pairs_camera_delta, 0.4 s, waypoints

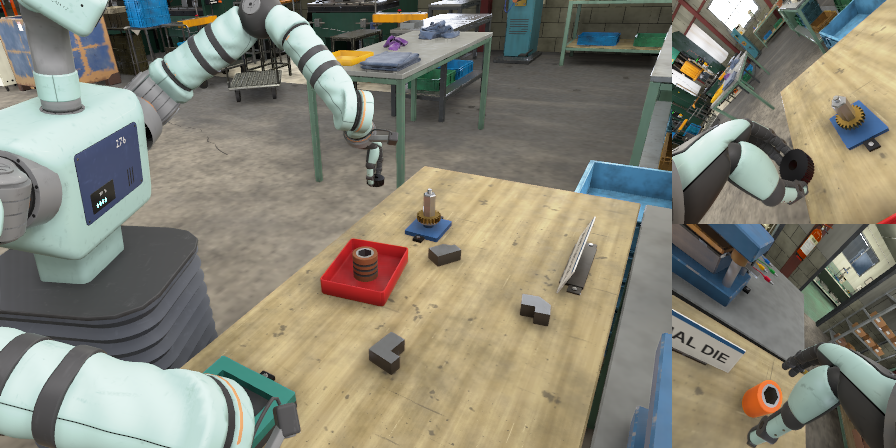R -28 332 374, 6 87 50, 60 37 -71, 75, tips 13 -5 105, 17 83 106, 3 83 105. L 83 -105 1059, 6 87 48, -29 48 -83, 31, tips 13 -16 104, 18 -62 105, 3 -59 105. Base. Camera 594, -6 -87 -48

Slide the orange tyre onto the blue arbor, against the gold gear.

R: position x=+3 y=+49 z=-23 rotation rx=-0.3 ry=+2.0 rz=+1.2 grip=-1 thumb thumb_x=+0 thumb_y=+0 thumb_z=+0 index index_x=+0 index_y=+0 index_z=+0 middle middle_x=+0 middle_y=+0 middle_z=+1 | L: position x=+0 y=+0 z=+0 grip=-15 thumb thumb_x=+1 thumb_y=-12 thumb_z=-2 index index_x=-1 index_y=+10 index_z=-2 middle middle_x=+0 middle_y=+2 middle_z=-1 | base forward=+0 left=+0 turn_left=+0.0
